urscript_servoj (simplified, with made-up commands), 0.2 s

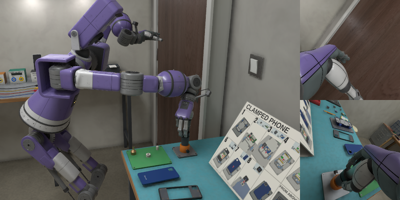R joints 119 10 -99 49 74 -113 143, 613 -171 101, 0 0 -100, -31 -95 0, 35, tips 16 21 124, 24 71 125, 6 71 125, -10 43 55. L joints 18 141 38 143 -114 110 22, 443 297 447, 94 27 -22, 25 -96 -10, 96, tips 15 12 123, 21 -106 124, 4 -106 125, -13 -107 122. Torso joints 379. Base. Camera 612 -1295 664, -13 93 -35, 99 14 0
right: servoj([2.0807, 0.1794, -1.7349, 0.8493, 1.2923, -1.9686, 2.4960])
right: rq_move(161)
right: set_thumb([0.016, 0.021, 0.124])
right: set_index([0.024, 0.071, 0.125])
right: set_middle([0.006, 0.071, 0.125])
right: set_ring([-0.010, 0.043, 0.055])
left: servoj([0.3135, 2.4692, 0.6662, 2.5000, -1.9938, 1.9225, 0.3819])
left: rq_move(0)
left: set_thumb([0.015, 0.012, 0.123])
left: set_index([0.021, -0.106, 0.124])
left: set_middle([0.004, -0.106, 0.125])
left: set_ring([-0.013, -0.107, 0.122])
set_torso([0.379])
set_base([0.000, 0.000, 0.0000])

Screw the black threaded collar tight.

right: servoj([2.1498, 0.3223, -1.8262, 1.1985, 1.2440, -1.8166, 2.3170])
right: rq_move(135)
right: set_thumb([0.016, 0.016, 0.124])
right: set_index([0.024, 0.077, 0.125])
right: set_middle([0.006, 0.076, 0.125])
right: set_ring([-0.010, 0.042, 0.060])
left: servoj([0.3129, 2.4707, 0.6673, 2.4993, -1.9922, 1.9228, 0.3826])
